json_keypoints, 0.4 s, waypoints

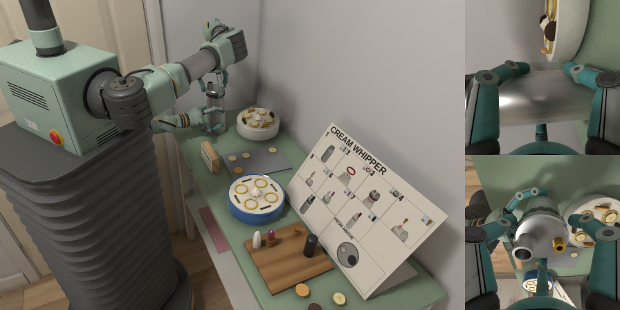R 605 -77 196, 0 0 -100, 39 -92 0, 84, tips 0 -50 146, 44 25 147, -43 25 147. L 598 -98 88, 87 -49 -10, -32 -40 -86, 78, tips 0 44 146, 31 -11 144, -54 -35 146. Base. Camera -393 -762 813, 67 40 -62, 52 -85 1
{"right": {"points": [604.9, -76.4, 316.3, 584.1, -28.7, 196.2, 625.2, -124.7, 196.4], "thumb": [0.0, -50.3, 146.3], "index": [43.6, 25.3, 146.5], "middle": [-43.2, 25.0, 146.5]}, "left": {"points": [494.4, -39.1, 99.8, 582.7, -117.2, 45.9, 614.3, -77.9, 130.1], "thumb": [0.0, 43.5, 145.6], "index": [30.7, -11.3, 144.2], "middle": [-54.4, -35.4, 146.1]}, "base": [0.0, 0.0, 0.000]}

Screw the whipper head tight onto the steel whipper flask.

{"right": {"points": [605.2, -76.6, 316.6, 561.8, -49.0, 196.5, 648.7, -104.6, 196.7], "thumb": [0.0, -47.9, 146.3], "index": [41.8, 23.9, 146.5], "middle": [-41.4, 23.6, 146.5]}, "left": {"points": [493.9, -38.0, 98.6, 584.9, -113.2, 51.4, 611.4, -79.6, 123.1], "thumb": [-1.0, 29.8, 142.8], "index": [1.6, -12.3, 132.5], "middle": [-8.6, -6.3, 137.1]}, "base": [0.1, 0.1, 0.000]}
